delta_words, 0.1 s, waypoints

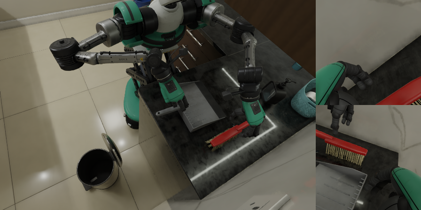R 155 585 370, 33 93 16, 43 0 -90, 58, tips 15 11 125, 24 83 125, 6 83 126, -10 40 66, -22 39 60. L 387 574 258, 4 100 2, -49 1 87, 62, tips 15 -8 124, 24 -85 125, 6 -85 125, -10 -40 66, -22 -39 59. Camera 1573, 9 86 50, 99 -11 0

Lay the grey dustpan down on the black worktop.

R up 14 near 1 tipaway 0 open 1t500500500i500500500m500500500r500500499l500500500 L right 2 up 14 away 7 cw 1 open 1t500500500i500500500m500500500r500500500l500500499
